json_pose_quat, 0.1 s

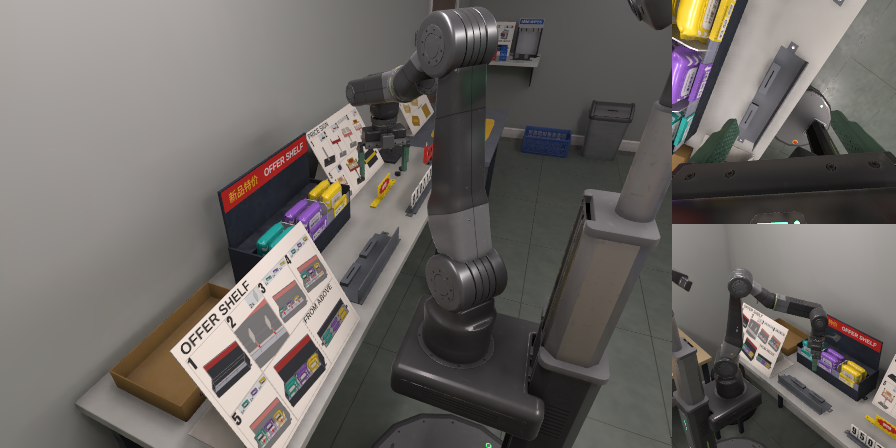R 350 -328 281, -1 0 -100, -82 -58 1, 110. Base. Camera 4 684 784, 37 -75 -54, -91 -42 -4
{"arm": {"position": [0.350, -0.328, 0.281], "rotation": [0.003, 0.888, -0.459, -0.004], "gripper": 0.110}, "base": [0.000, 0.000, 0.000]}

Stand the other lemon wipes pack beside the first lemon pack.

{"done": true}
